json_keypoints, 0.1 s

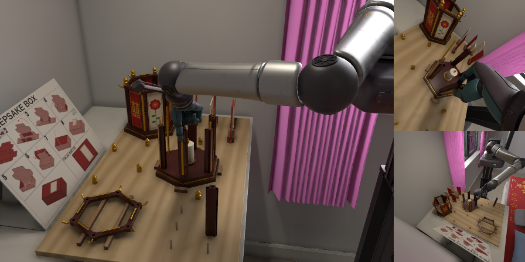R 546 13 191, 0 2 -100, -8 -100 -2, 4, tips 15 32 125, 16 56 126, 6 45 63, -10 42 57, -21 40 53. Base. Camera 382 906 696, 12 -87 -48, -99 -13 0
{"arm": {"points": [546.2, 10.8, 311.3, 546.9, 25.3, 191.6, 545.0, 1.5, 191.0], "thumb": [15.1, 31.7, 124.7], "index": [15.9, 56.1, 125.9], "middle": [6.4, 45.0, 62.8], "ring": [-9.8, 42.0, 56.8], "little": [-20.9, 39.8, 52.8]}, "base": [0.0, 0.0, 0.000]}

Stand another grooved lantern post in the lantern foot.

{"arm": {"points": [545.8, 11.0, 299.4, 546.6, 23.6, 179.7, 545.1, 3.7, 179.2], "thumb": [16.2, 41.0, 121.8], "index": [17.0, 47.1, 122.9], "middle": [6.4, 45.0, 62.6], "ring": [-10.0, 42.3, 56.4], "little": [-20.3, 39.8, 53.1]}, "base": [-0.2, -0.2, 0.000]}
